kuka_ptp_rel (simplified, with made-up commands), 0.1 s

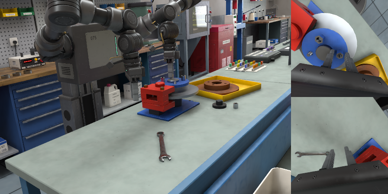R joints 117 23 -111 118 -70 18 130, 460 -160 142, -1 0 -100, -79 61 0, 32. L joints 122 27 -110 134 -67 17 -136, 393 180 152, 0 0 -100, -48 88 0, 34. Torso joints 711. Base. Camera 1210 -950 459, -63 72 -29, 76 64 -7

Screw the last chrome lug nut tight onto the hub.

L: PTP_REL {A1 0.48, A2 0.11, A3 0.25, A4 -0.06, A5 -0.10, A6 0.66, A7 -0.06}
